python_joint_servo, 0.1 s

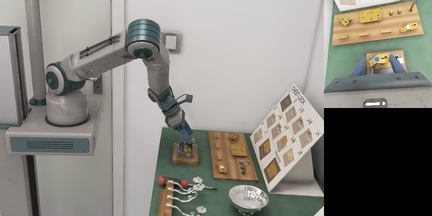R joints 40 57 55 136 -135 51 -56, 525 42 81, 58 -2 -82, -11 -99 -6, 62. Torso joints 578. Base. Camera 328 -1328 779, 6 92 -39, 100 -4 4
arm.servo_j([0.700, 0.997, 0.954, 2.370, -2.354, 0.897, -0.970])
arm.gripper.move(0.062)
torso.move(0.578)
base.move(0.000, 0.000, 0.000)

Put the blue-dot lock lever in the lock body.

arm.servo_j([0.726, 1.023, 0.931, 2.400, -2.416, 0.918, -0.943])
arm.gripper.move(0.052)
